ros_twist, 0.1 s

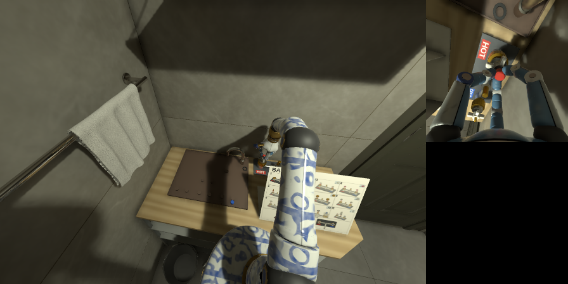R 650 -45 126, 3 3 -100, 99 -14 3, 11, tips 0 -10 145, 17 10 146, -10 6 145. Base. Camera 20 165 833, 70 13 -71, 18 -98 0

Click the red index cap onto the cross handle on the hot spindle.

twist: {linear: {x: 0.004, y: -0.004, z: -0.023}, angular: {x: 0.00, y: 0.00, z: 0.00}}
gripper: {position: 0.000}
thumb: {thumb_x: 0.000, thumb_y: 0.000, thumb_z: 0.000}
index: {index_x: 0.000, index_y: 0.000, index_z: 0.000}
middle: {middle_x: 0.000, middle_y: 0.000, middle_z: 0.000}
cmd_vel: {linear: {x: 0.000, y: 0.000}, angular: {z: 0.00}}
